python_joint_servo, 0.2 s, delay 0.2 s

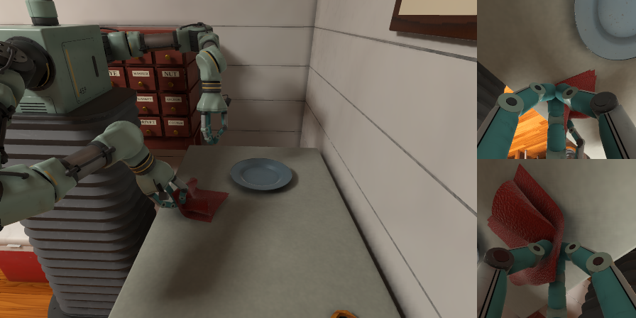R joints 47 63 -70 137 -153 79 51, 391 -204 42, 34 30 -89, -94 6 -34, 0, tips 0 -13 147, 5 2 147, -5 4 147. L joints 96 20 -101 102 -109 81 58, 469 0 138, 1 -20 -98, 100 0 0, 0, tips 0 7 147, 6 -5 147, -7 -4 147. Torso joints 414. Camera 584 -812 500, -3 88 -47, 100 4 1
right.servo_j([0.816, 1.092, -1.217, 2.389, -2.679, 1.386, 0.889])
right.gripper.move(0.000)
right.move_thumb(0.000, -0.013, 0.147)
right.move_index(0.005, 0.002, 0.147)
right.move_middle(-0.005, 0.004, 0.147)
left.servo_j([1.670, 0.353, -1.764, 1.787, -1.894, 1.414, 1.014])
left.gripper.move(0.000)
left.move_thumb(0.000, 0.007, 0.147)
left.move_index(0.006, -0.005, 0.147)
left.move_middle(-0.007, -0.004, 0.147)
torso.move(0.414)

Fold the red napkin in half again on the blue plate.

right.servo_j([0.816, 1.087, -1.218, 2.387, -2.681, 1.389, 0.889])
right.gripper.move(0.037)
right.move_thumb(0.000, 0.015, 0.128)
right.move_index(-0.028, -0.017, 0.116)
right.move_middle(0.029, -0.017, 0.115)
left.servo_j([1.661, 0.323, -1.764, 1.754, -1.889, 1.416, 1.009])
left.move_thumb(0.000, 0.003, 0.145)
left.move_index(0.000, -0.001, 0.144)
left.move_middle(-0.001, -0.001, 0.144)
